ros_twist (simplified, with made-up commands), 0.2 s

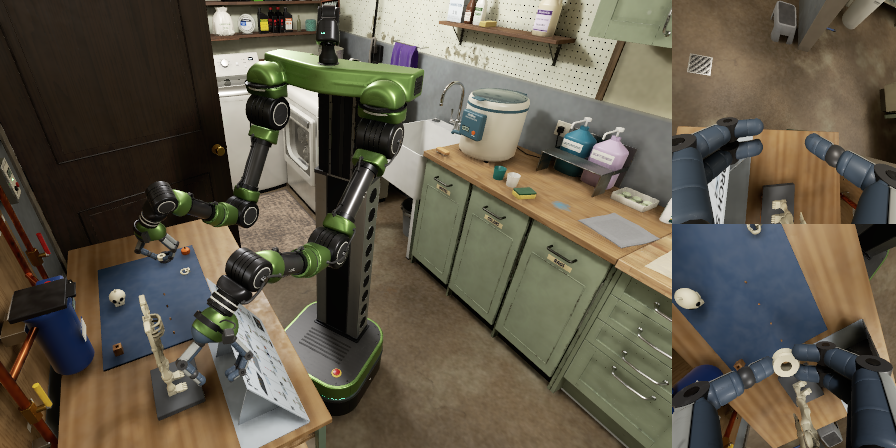R 583 -283 274, -7 4 -100, -59 80 8, 15, tips 0 -16 129, 12 16 131, -12 16 131. L 843 252 366, 44 30 -85, 82 -52 24, 40, tips 0 29 129, 12 -28 131, -12 -28 130. Base. Camera 1125 692 1069, -71 -43 -55, -52 85 2

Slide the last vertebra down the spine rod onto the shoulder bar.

right_twist: {linear: {x: 0.169, y: 0.178, z: 0.121}, angular: {x: 0.04, y: 0.01, z: 0.47}}
right_gripper: {position: 0.000}
right_thumb: {thumb_x: 0.000, thumb_y: 0.000, thumb_z: 0.000}
right_index: {index_x: 0.000, index_y: 0.000, index_z: 0.000}
right_middle: {middle_x: 0.000, middle_y: 0.000, middle_z: 0.000}
left_twist: {linear: {x: 0.000, y: 0.000, z: 0.000}, angular: {x: 0.00, y: 0.00, z: 0.00}}
left_gripper: {position: 0.040}
left_thumb: {thumb_x: 0.000, thumb_y: 0.000, thumb_z: 0.000}
left_index: {index_x: 0.000, index_y: 0.000, index_z: 0.000}
left_middle: {middle_x: 0.000, middle_y: 0.000, middle_z: 0.000}
cmd_vel: {linear: {x: 0.000, y: 0.000}, angular: {z: 0.00}}
